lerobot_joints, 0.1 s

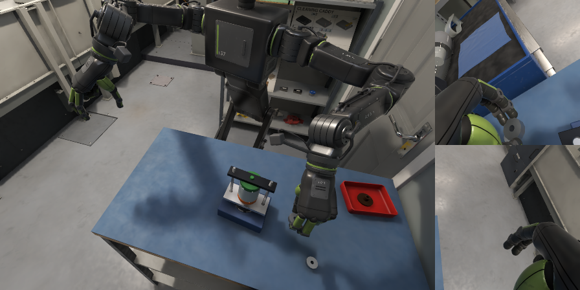R joints 105 19 -90 74 67 -91 76, 619 -104 270, -1 0 -100, 92 -40 -1, 75, tips 15 2 125, 24 92 126, 6 91 126, -10 40 66, -22 39 59. L joints 94 73 -93 93 64 -64 48, 541 466 152, 0 1 -100, -92 -38 0, 23, tips 15 -26 124, 24 -65 125, 6 -64 126, -10 -42 57, -22 -41 51. Torso joints 462. Base. Camera 828 417 639, -57 -37 -74, -56 83 2
{"right_j1.pos": 105.1, "right_j2.pos": 19.1, "right_j3.pos": -90.1, "right_j4.pos": 73.6, "right_j5.pos": 66.6, "right_j6.pos": -90.6, "right_j7.pos": 76.0, "right_grip.pos": 78, "right_thumb_x.pos": 14.5, "right_thumb_y.pos": 1.6, "right_thumb_z.pos": 124.5, "right_index_x.pos": 23.7, "right_index_y.pos": 91.6, "right_index_z.pos": 125.7, "right_middle_x.pos": 6.0, "right_middle_y.pos": 91.4, "right_middle_z.pos": 125.5, "right_ring_x.pos": -9.7, "right_ring_y.pos": 40.0, "right_ring_z.pos": 66.1, "right_little_x.pos": -21.6, "right_little_y.pos": 39.4, "right_little_z.pos": 59.1, "left_j1.pos": 93.8, "left_j2.pos": 72.8, "left_j3.pos": -93.0, "left_j4.pos": 92.5, "left_j5.pos": 63.9, "left_j6.pos": -63.9, "left_j7.pos": 48.3, "left_grip.pos": 24, "left_thumb_x.pos": 14.8, "left_thumb_y.pos": -26.2, "left_thumb_z.pos": 123.9, "left_index_x.pos": 24.2, "left_index_y.pos": -64.6, "left_index_z.pos": 125.4, "left_middle_x.pos": 6.3, "left_middle_y.pos": -63.6, "left_middle_z.pos": 125.6, "left_ring_x.pos": -9.7, "left_ring_y.pos": -41.6, "left_ring_z.pos": 56.5, "left_little_x.pos": -21.8, "left_little_y.pos": -41.5, "left_little_z.pos": 51.3, "t1.pos": 461.6, "forward.pos": 0.0, "left.pos": 0.0, "turn_left.pos": 0.0}

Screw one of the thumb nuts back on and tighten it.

{"right_j1.pos": 105.4, "right_j2.pos": 19.1, "right_j3.pos": -90.0, "right_j4.pos": 73.4, "right_j5.pos": 66.8, "right_j6.pos": -90.9, "right_j7.pos": 75.8, "right_grip.pos": 78, "right_thumb_x.pos": 14.6, "right_thumb_y.pos": 1.7, "right_thumb_z.pos": 124.5, "right_index_x.pos": 23.7, "right_index_y.pos": 91.8, "right_index_z.pos": 125.6, "right_middle_x.pos": 6.0, "right_middle_y.pos": 91.9, "right_middle_z.pos": 125.5, "right_ring_x.pos": -9.7, "right_ring_y.pos": 40.0, "right_ring_z.pos": 66.2, "right_little_x.pos": -21.4, "right_little_y.pos": 39.4, "right_little_z.pos": 59.1, "left_j1.pos": 101.3, "left_j2.pos": 67.2, "left_j3.pos": -95.3, "left_j4.pos": 94.5, "left_j5.pos": 60.5, "left_j6.pos": -80.2, "left_j7.pos": 67.7, "left_grip.pos": 9, "left_thumb_x.pos": 15.6, "left_thumb_y.pos": -34.9, "left_thumb_z.pos": 122.0, "left_index_x.pos": 22.7, "left_index_y.pos": -60.0, "left_index_z.pos": 124.3, "left_middle_x.pos": 6.2, "left_middle_y.pos": -59.0, "left_middle_z.pos": 124.1, "left_ring_x.pos": -10.2, "left_ring_y.pos": -42.9, "left_ring_z.pos": 55.7, "left_little_x.pos": -21.4, "left_little_y.pos": -41.1, "left_little_z.pos": 51.6, "t1.pos": 458.1, "forward.pos": 0.0, "left.pos": 0.0, "turn_left.pos": 0.0}
